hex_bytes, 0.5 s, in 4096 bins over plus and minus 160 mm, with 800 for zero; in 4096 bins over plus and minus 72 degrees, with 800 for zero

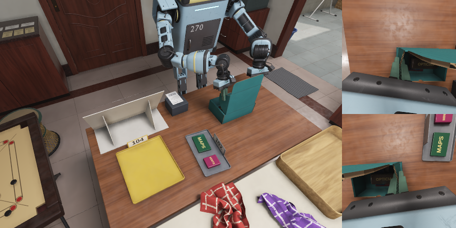R 291 729 806, 17 95 -26, -83 0 -55, 2. L 496 727 901, 8 96 -28, -97 1 -24, 2. Base. Camera 916, -1 73 69, 100 2 0

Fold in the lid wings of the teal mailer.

6FD7578347799379D8FFF7088B2838883943625FFF800800800
